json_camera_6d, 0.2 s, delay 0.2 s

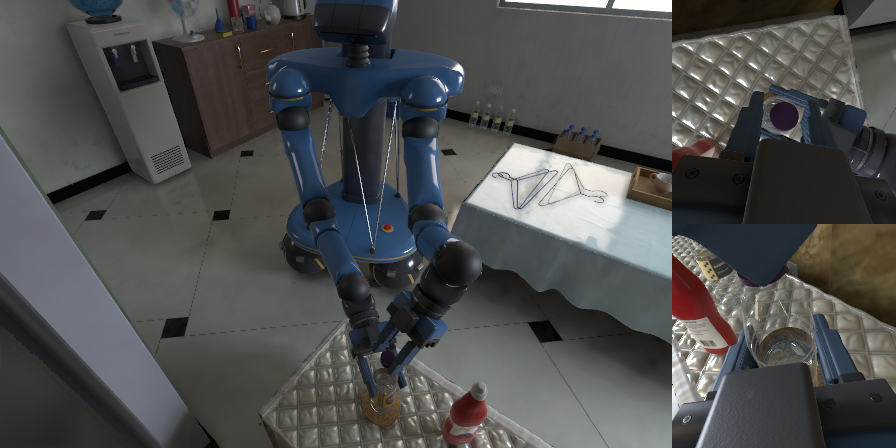R 105 332 702, 28 79 -54, -96 19 -21, 55. L 99 250 648, -48 82 30, -51 -54 67, 39. Camera 811, -2 -77 -64
{"right": {"position": [0.105, 0.332, 0.702], "rotation": [0.065, -0.580, -0.812, -0.958, 0.192, -0.214], "gripper": 0.055}, "left": {"position": [0.099, 0.250, 0.648], "rotation": [-0.716, -0.170, -0.677, -0.505, -0.542, 0.671], "gripper": 0.039}}

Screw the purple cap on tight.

{"right": {"position": [0.104, 0.332, 0.703], "rotation": [0.063, -0.579, -0.813, -0.958, 0.194, -0.212], "gripper": 0.051}, "left": {"position": [0.099, 0.251, 0.646], "rotation": [-0.308, 0.046, -0.950, -0.931, -0.218, 0.292], "gripper": 0.039}}
